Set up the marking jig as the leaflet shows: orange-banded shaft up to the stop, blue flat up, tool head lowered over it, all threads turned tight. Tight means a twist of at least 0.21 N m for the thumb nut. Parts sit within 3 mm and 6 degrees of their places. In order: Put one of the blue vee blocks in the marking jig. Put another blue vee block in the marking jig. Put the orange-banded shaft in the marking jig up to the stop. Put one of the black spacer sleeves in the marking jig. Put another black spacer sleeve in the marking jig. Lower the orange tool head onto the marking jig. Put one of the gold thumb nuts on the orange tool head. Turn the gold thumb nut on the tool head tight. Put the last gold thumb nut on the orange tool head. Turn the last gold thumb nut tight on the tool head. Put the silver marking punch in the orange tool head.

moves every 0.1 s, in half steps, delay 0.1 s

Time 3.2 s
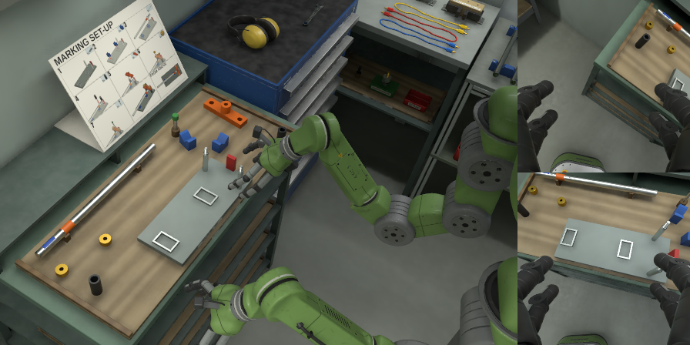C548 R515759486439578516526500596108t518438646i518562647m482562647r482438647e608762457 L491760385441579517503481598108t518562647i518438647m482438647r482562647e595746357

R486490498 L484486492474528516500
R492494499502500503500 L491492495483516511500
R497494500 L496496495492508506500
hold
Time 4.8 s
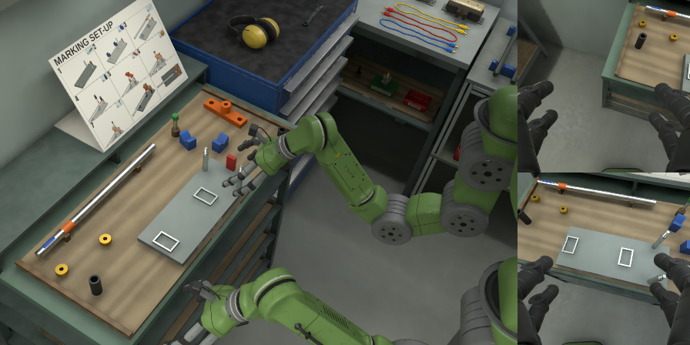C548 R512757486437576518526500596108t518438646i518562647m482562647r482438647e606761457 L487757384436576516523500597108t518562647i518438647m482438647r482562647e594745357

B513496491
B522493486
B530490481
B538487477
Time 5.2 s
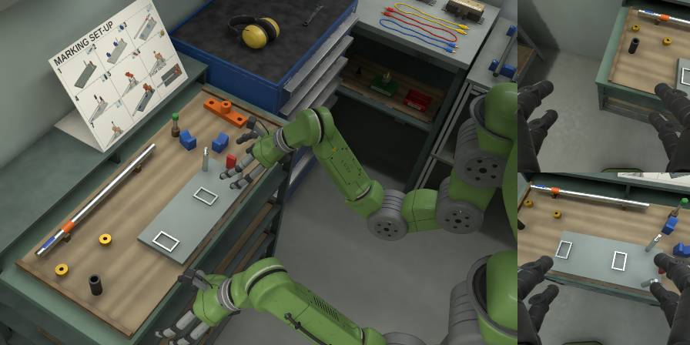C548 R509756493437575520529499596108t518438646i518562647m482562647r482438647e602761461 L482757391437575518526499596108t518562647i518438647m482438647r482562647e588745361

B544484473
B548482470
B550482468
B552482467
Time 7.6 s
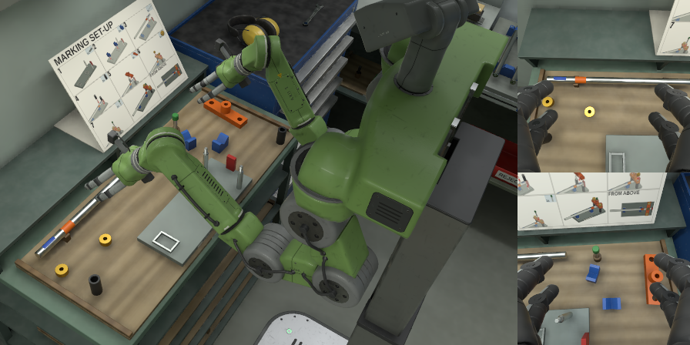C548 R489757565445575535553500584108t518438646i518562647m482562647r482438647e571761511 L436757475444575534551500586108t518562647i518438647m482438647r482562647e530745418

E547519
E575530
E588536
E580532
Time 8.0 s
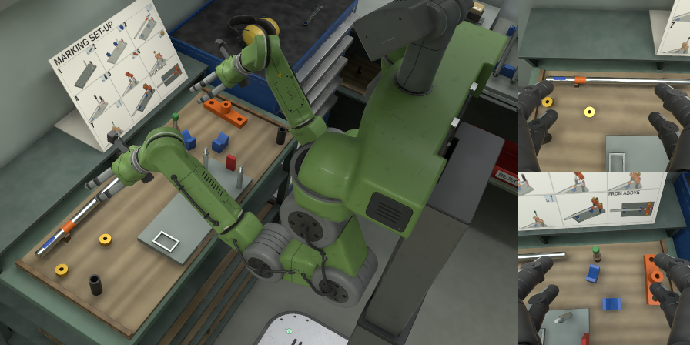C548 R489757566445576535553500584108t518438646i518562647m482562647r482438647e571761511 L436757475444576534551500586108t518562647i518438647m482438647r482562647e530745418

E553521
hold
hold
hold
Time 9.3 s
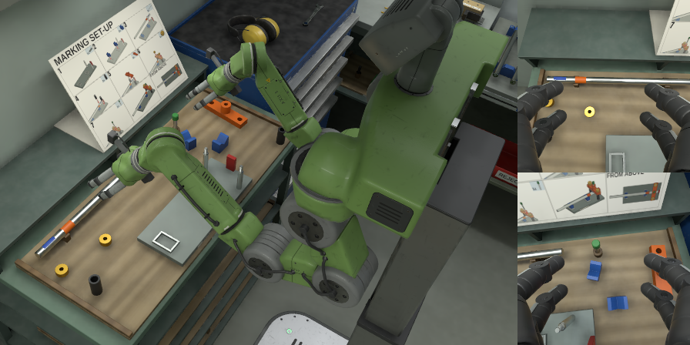C548 R484768566452581534560501580082t518451646i518550646m482550646r482450646e569762511 L436757475444576534551500586084t518551647i518450647m482450647r482550647e530745418

R471572498490514487500t500504500i500488500m500488500r500512500 Lt500496500i500512500m500512500r500488500
R472572495491514489500t500506500i500495500m500495500r500505500 Lt500494500i500505500m500505500r500495500
R473572497492516491500t500508500i500495500m500495500r500505500 Lt500492500i500505500m500505500r500495500
R474570499492516491500t500508500i500497500m500497500r500503500 Lt500491500i500504500m500504500r500496500
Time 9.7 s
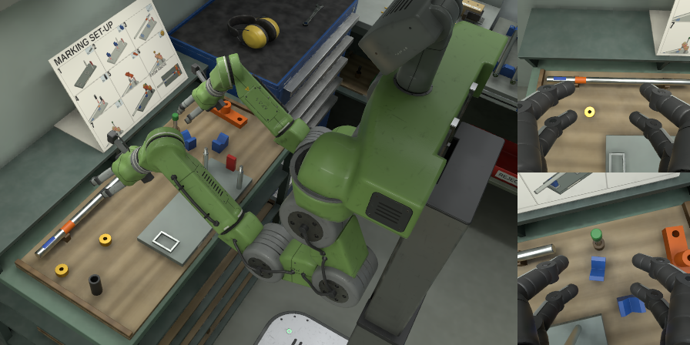C548 R478785565464588532568501573066t518456646i518538646m482538646r482462646e563761511 L436757475444576534551500586067t518545647i518461647m482461647r482539647e530745418

R478564499493512492500t500505500 Lt500501500i500503500m500503500r500497500
R485558497494508494500t500505500i500498500m500498500r500502500 Lt500492498i500516497m500516497r500484497
R492546498496506498500t500505500i500491499m500491499r500509499 Lt500497500i500501500m500501500r500499500
R499532498t500502500i500499500m500499500r500501500 Lt500495500
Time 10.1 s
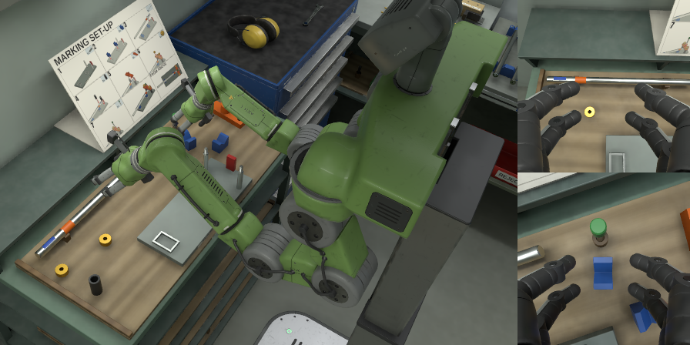C548 R473799565473591531575500567056t518464647i518536647m482536647r482464647e558761512 L436757475444576534551500586052t518538646i518470646m482470646r482530646e530745418

R502518499500502500500
Lt500499500
hold
hold
R502514499500498500500t500503500i500497500m500497500r500503500
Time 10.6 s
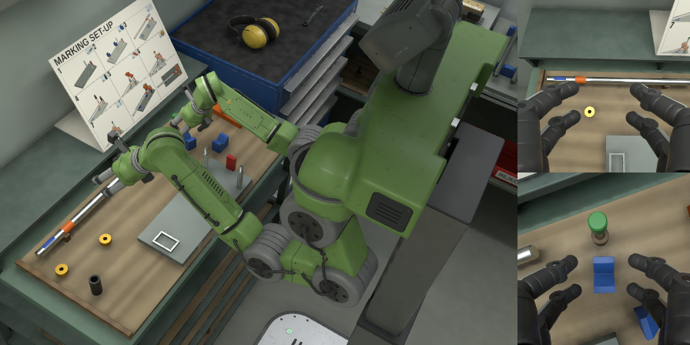C548 R473803565473591531575500566053t518465646i518534646m482534646r482466646e558761512 L436757475444576534551500586054t518535647i518465647m482465647r482535647e530745418

R503532498t500505500i500495500m500495500r500505500
R503538498
R503534501t500505500i500495500m500495500r500505500
R502528499t500505500i500495500m500495500r500505500
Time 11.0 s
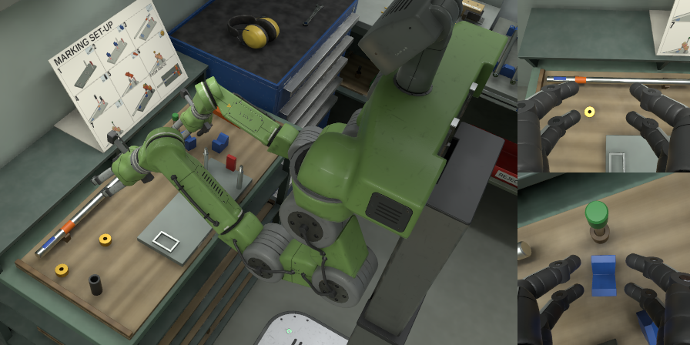C548 R473809565473591530575500566046t518469647i518531647m482531647r482469647e559762512 L436757475444576534551500586054t518535647i518465647m482465647r482535647e530745418

R503524498t500505500i500495500m500495500r500505500
R502514499t500505500i500495500m500495500r500505500
R502504499t500505500i500495500m500495500r500505500
Rt500505500i500495500m500495500r500505500
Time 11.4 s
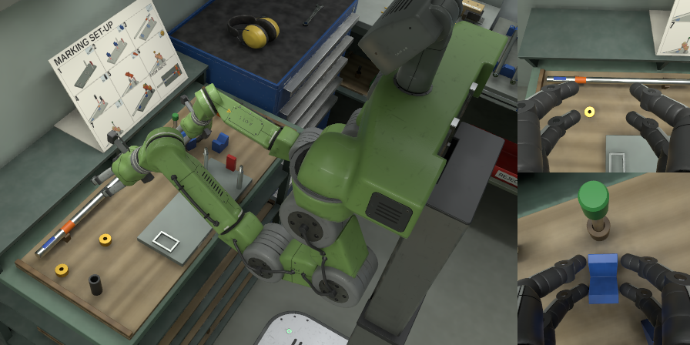C548 R473814565473591530575500566035t518475647i518526647m482526647r482474647e559763512 L436757475444576534551500586054t518535647i518465647m482465647r482535647e530745418

Rt500505500i500495500m500495500r500505500
Rt500500501i500495500m500495500r500505500
Rt500504498i500494498m500494498r500506498
Rt500513495i500482493m500482493r500518493
Rt500522491i500471487m500471487r500529487
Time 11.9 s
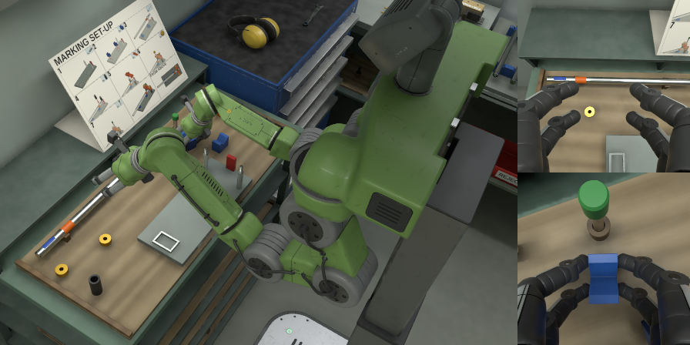C548 R473814565473591530575500566026t518478647i518521647m482521647r482479647e559763512 L436757475444576534551500586054t518535647i518465647m482465647r482535647e530745418

Rt500523490i500469485m500469485r500532485
Rr500531485
hold
hold
hold
R503496501
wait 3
R502464499
R503430498
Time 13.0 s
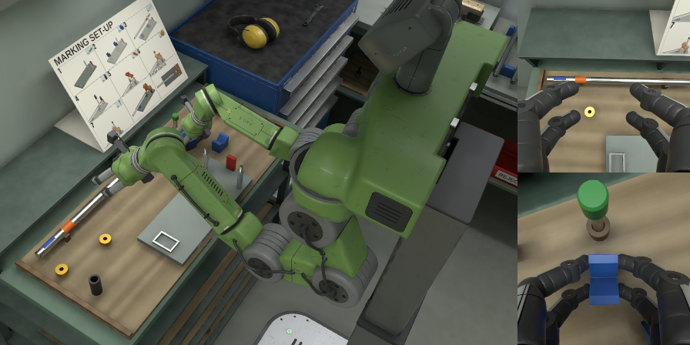C548 R473814565473591530575500566024t518480646i518520646m482520646r482480646e559763512 L436757475444576534551500586054t518535647i518465647m482465647r482535647e530745418

R501398495501498502500
R507380484
R516388456500494500500
R525408423500488500500
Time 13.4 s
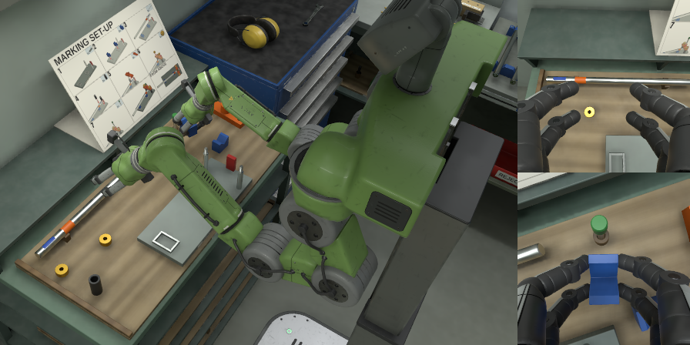C548 R474795564472591530574500567024t518480646i518520646m482520646r482480646e558760512 L436757475444576534551500586054t518535647i518465647m482465647r482535647e530745418

R533436400500484500500
R538454389500482500500
R541472382499480498500
R541486382499480498500
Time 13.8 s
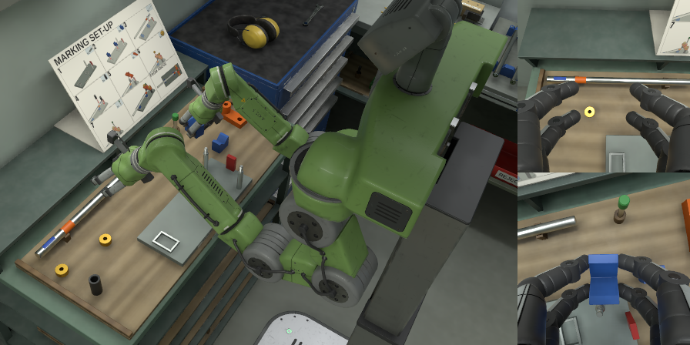C548 R481781544468591527566501575024t518480646i518520646m482520646r482480646e564761504 L436757475444576534551500586054t518535647i518465647m482465647r482535647e530745418

R540510385499482498500
R538534393499482498500
R529566414500486500500
R521590437500490500500
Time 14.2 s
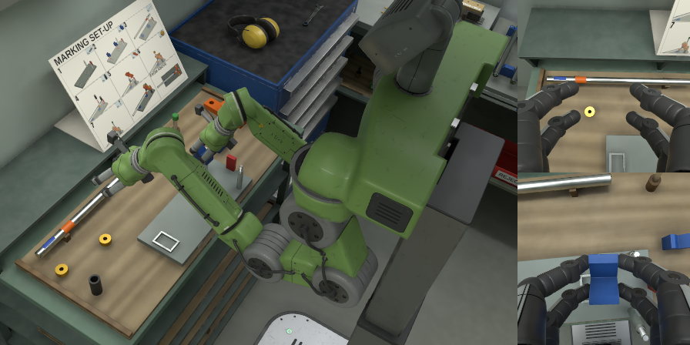C548 R488783519466591523555500584024t518480646i518520646m482520646r482480646e576764496 L436757475444576534551500586054t518535647i518465647m482465647r482535647e530745418

R515592462
R508578482498496501500
R505544493
R503512498
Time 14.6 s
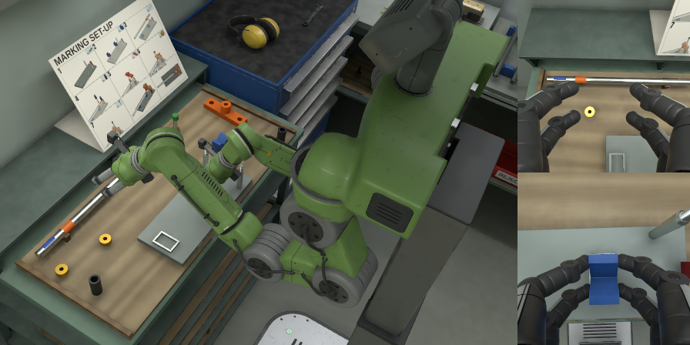C548 R491802510465591521551499586024t518480646i518520646m482520646r482480646e586770494 L436757475444576534551500586054t518535647i518465647m482465647r482535647e530745418

hold
hold
R501506497499500498500
R498516497498500497500
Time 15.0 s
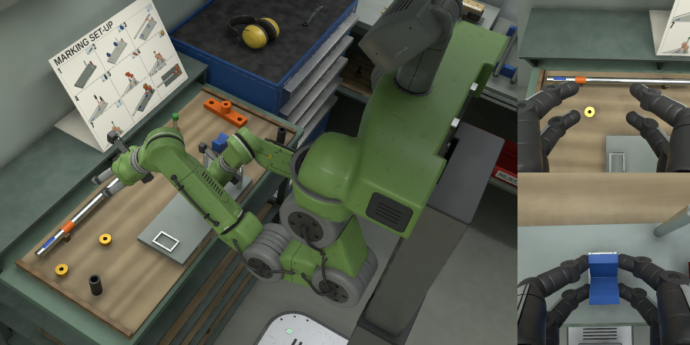C548 R491804510464591521550500586024t518480646i518520646m482520646r482480646e587770494 L436757475444576534551500586054t518535647i518465647m482465647r482535647e530745418

R499524498
R502524499
R503514498
R503504498
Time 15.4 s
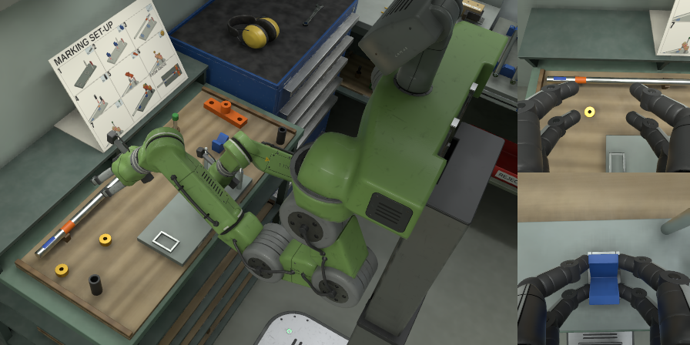C548 R491809510466592520551500586024t518480646i518520646m482520646r482480646e587771494 L435757475444576534551500586054t518535647i518465647m482465647r482535647e530745418

hold
hold
R502498499
hold
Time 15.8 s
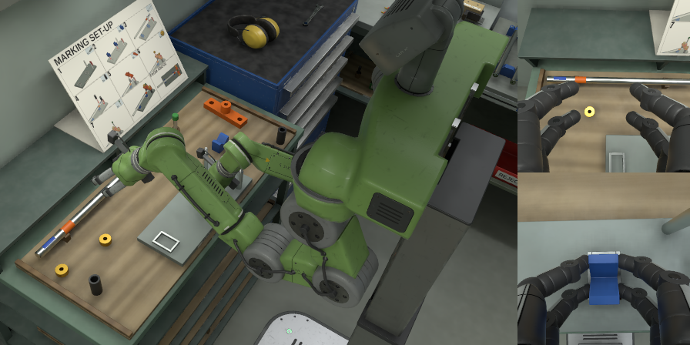C548 R491809510466592520550500586024t518480646i518520646m482520646r482480646e587771494 L436757475444576534551500586054t518535647i518465647m482465647r482535647e530745418

hold
hold
R502496499
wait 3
Rt500520491i500470486m500470486r500529487 L500496496
R502502499t500510497i500485495m500485495r500515495 L482488476497494495500e476494507
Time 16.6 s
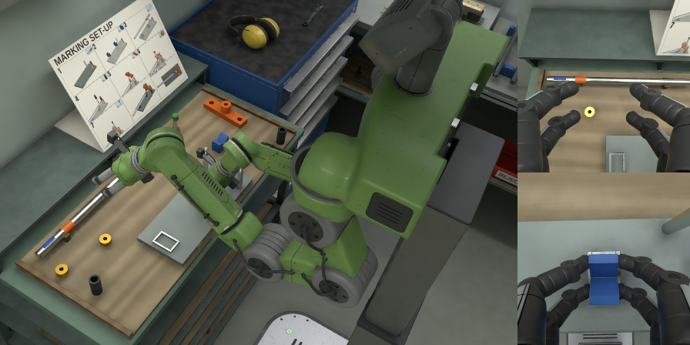C548 R491809510466592520550500586024t518480646i518520646m482520646r482480646e587771494 L436757475444576534551500586054t518535647i518465647m482465647r482535647e530745418

R503504498t500499500i500500501m500500501r500501500 L460484451495488487500e454484512
Ri500501500m500501500r500499500 L442496432492482482500e440476512
Rt500499500i500501500m500502500r500499500 L432514421491478480500
Rt500499500i500501499m500502500r500498500 L444528435491482484500
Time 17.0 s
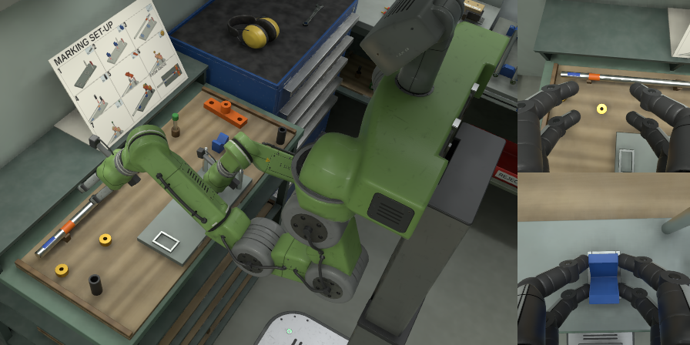C548 R491809510466592520550500586027t518478646i518522647m482521646r482479646e587771494 L428756465448581526544499590054t518535647i518465647m482465647r482535647e521742420

Rt500497499i500503499m500503500r500497499 L466532457494488490500
Rt500490500i500510500m500510501r500491500 L488520479
R504500500t500488500i500514500m500516501r500488500
R504482500i500510501m500517501 L504498500
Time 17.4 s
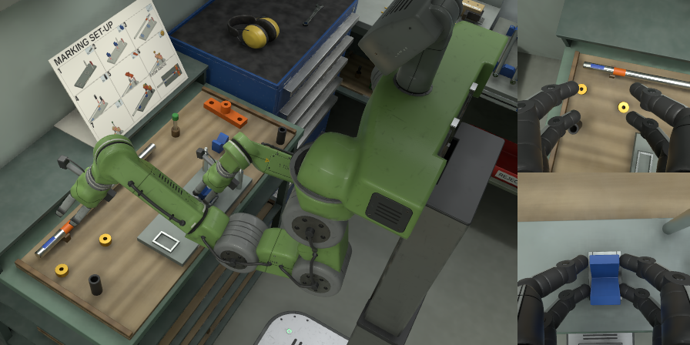C548 R491810509466592520550500586035t518475646i518526646m482524646r482475646e587771494 L419762455453587518535499594054t518535647i518465647m482465647r482535647e514740420

R503456501i500505500m500508500
R504426502m500501500
R503406510497506499500m500497500
R505414541486532496500
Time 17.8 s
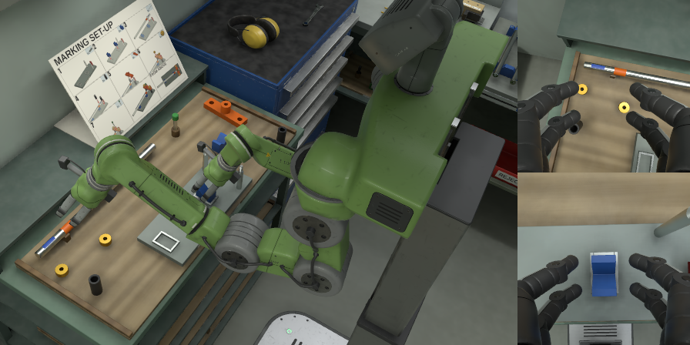C548 R491800510465592520550500586053t518466646i518535647m482538647r482466646e585769494 L419762455453586518535500594054t518535647i518465647m482465647r482535647e514740420

R508436578475560493500
R510460598473574493500
R513478603474582492500
R514490605479586491500
